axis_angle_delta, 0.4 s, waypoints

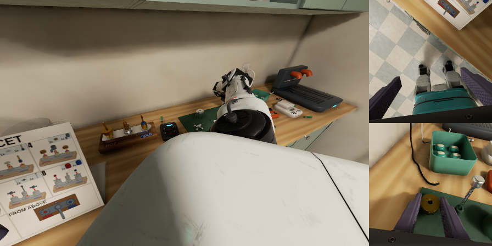R 0 -973 30, -49 -62 -61, -79 61 0, 40. L 304 29 324, 0 0 -100, 0 -100 0, 128. Base. Head -71 39. Camera 97 -81 495, 25 -73 -63, -95 -32 0

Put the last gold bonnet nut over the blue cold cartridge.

right position: 2.7 2.9 4.4; rotation: 0.80 0.27 0.54 13.3; gripper: 3.0
base: 0.0 0.0 0.0
